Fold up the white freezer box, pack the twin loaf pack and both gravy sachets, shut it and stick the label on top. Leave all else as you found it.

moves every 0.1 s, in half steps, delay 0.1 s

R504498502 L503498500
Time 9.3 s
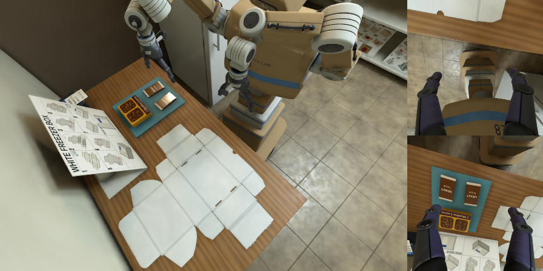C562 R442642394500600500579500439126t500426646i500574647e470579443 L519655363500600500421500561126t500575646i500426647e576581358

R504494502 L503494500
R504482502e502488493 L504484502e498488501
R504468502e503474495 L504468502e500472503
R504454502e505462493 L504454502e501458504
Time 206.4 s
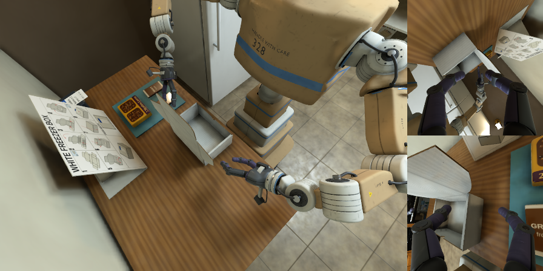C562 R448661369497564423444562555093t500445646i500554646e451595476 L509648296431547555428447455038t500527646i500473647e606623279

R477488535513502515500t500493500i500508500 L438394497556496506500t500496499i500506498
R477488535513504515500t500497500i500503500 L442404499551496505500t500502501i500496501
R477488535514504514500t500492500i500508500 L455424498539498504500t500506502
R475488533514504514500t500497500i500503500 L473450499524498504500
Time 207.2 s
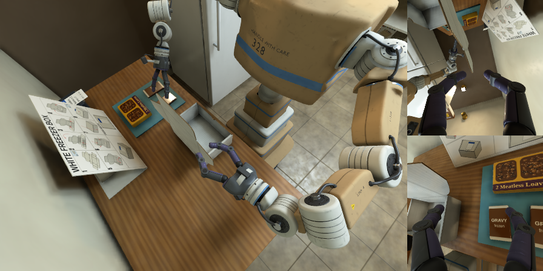C562 R437658383479574435436540566122t500430646i500569647e454591482 L492620294428512569431475432034t500525646i500475646e588613281

R467494519513502513500t500492498i500508498
R465496511513504513500t500496498i500504498
R463498502512502511500t500492496i500508496
R458502496513502510500t500496497i500505497
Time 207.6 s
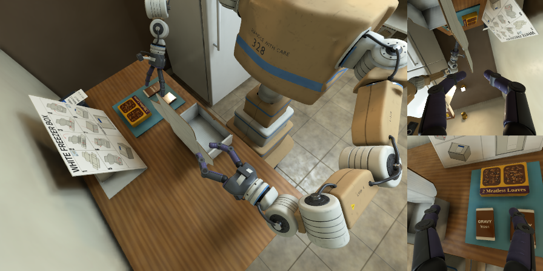C562 R430658387472577442434528570126t500423645i500576645e453590481 L492620294428512569431474432034t500525646i500475646e588613281

R454504491513502510500t500492495i500508495
R456504490513502510500t500498498i500503498
R456504490510502510500t500492495i500508495e489484452
R456504490510502510500t500497498i500503498
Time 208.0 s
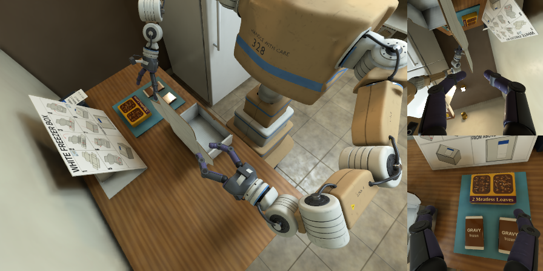C562 R421659386466580450433518572126t500416640i500583641e451587474 L492620294428512568431474432034t500525646i500475646e588613281

R453502490510502510500t500492494i500509494
R457504491512502508500t500497498i500504497
R458504490512502508500t500492494i500509494
R462502492510502510500t500495496i500505496
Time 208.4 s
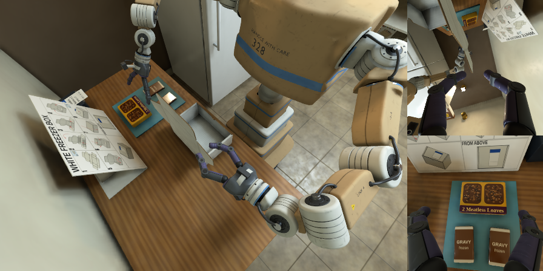C562 R411661384461581456433508574126t500409635i500590637e450585465 L492620294428512568431474432034t500525646i500475646e588613281

R471502493508502506500t500494495i500507496
R482500497507502505500t500497497i500504498
R493498498
hold
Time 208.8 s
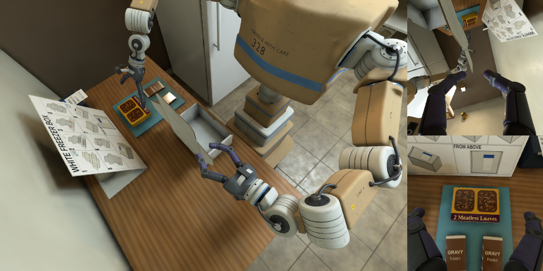C562 R404662382458582462434501575126t500403630i500597632e449584458 L492620294428512568431474432034t500525646i500475646e588613281

hold
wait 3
L504496507
hold
hold
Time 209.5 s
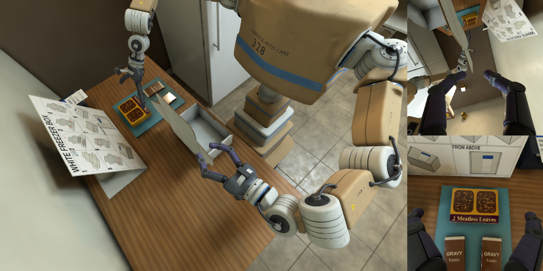C562 R404662382457582463434500575126t500402630i500598632e449584458 L492620294428512569431474432034t500525646i500475646e588613281

R501494502
hold
R503498500
R500512500
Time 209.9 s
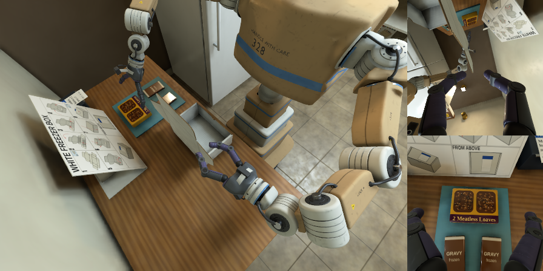C562 R403661382457582463434500575126t500402630i500598632e449584458 L492620295428512569431474432034t500525646i500475646e588613281

R496528495
R491554492
R485572489
R485570491
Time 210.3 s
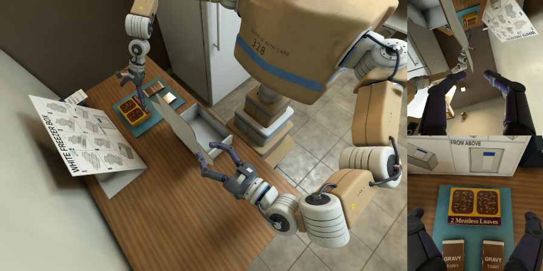C562 R402668381457582463434500575126t500402630i500598632e448587455 L492620295428512568431474432034t500525646i500475646e588613281

R488558492498500501500
R492542494
R495530494
R497516497
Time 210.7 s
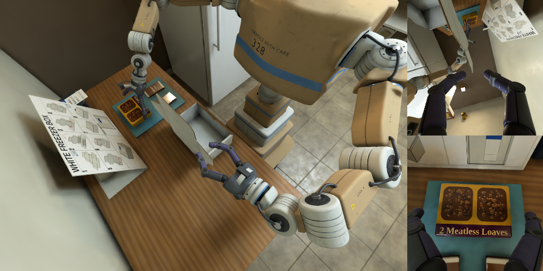C562 R399680379457582463434500575126t500402630i500598632e447595451 L492620295428512568431474432034t500525646i500475646e588614281

hold
hold
Rt500506505i500495502
Rt500512510i500488507
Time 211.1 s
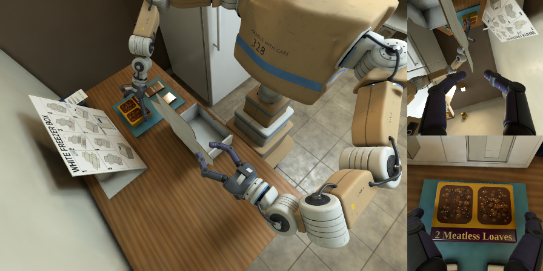C562 R399683378457582462434500575126t500402630i500598632e447597450 L492620295428512568431474432034t500525646i500475646e588614281

Rt500512509i500488507
Rt500512509i500489508
Rt500512508i500489508
Rt500508505i500489507
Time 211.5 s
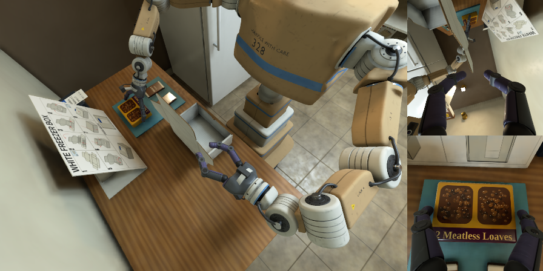C562 R399683378457582462434500575126t500415640i500586639e447597450 L492620295428512569431474432034t500525646i500475646e588614281

Rt500504501i500492503
Rt500514504i500475508
Rt500525508i500459510
Rt500530508i500454509
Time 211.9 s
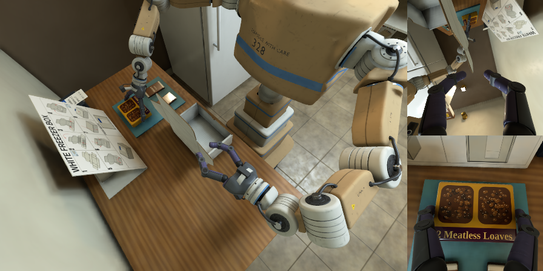C562 R399683378457582462434500575126t500418642i500583641e447597450 L492620295428512569431474432034t500525646i500475646e588613281

hold
Rt500529508
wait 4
R501482502
R503464503
R511436504
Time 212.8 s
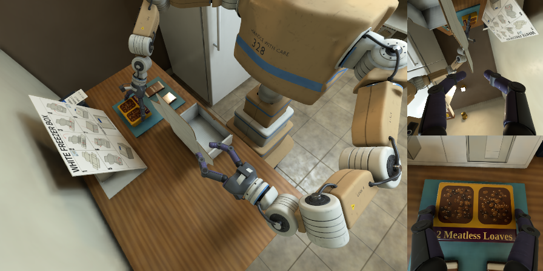C562 R399681378457582462434500575126t500420642i500581642e447596450 L492620295428512569431474432034t500525646i500475646e588614281

R527418511
R553412521
R578420532e511452545
R598440541e512462547
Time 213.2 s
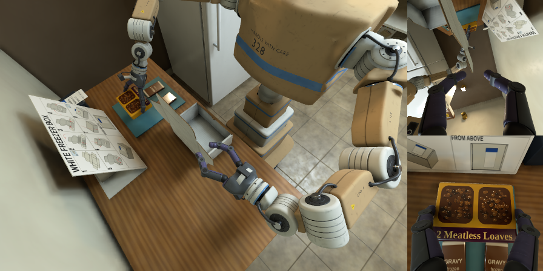C562 R406667381457582462434500575126t500420642i500581642e448588456 L492620295428512569431474432034t500525646i500475646e588614281

R609458545e513470541
R621472538e511472520
R625480519
R623486482
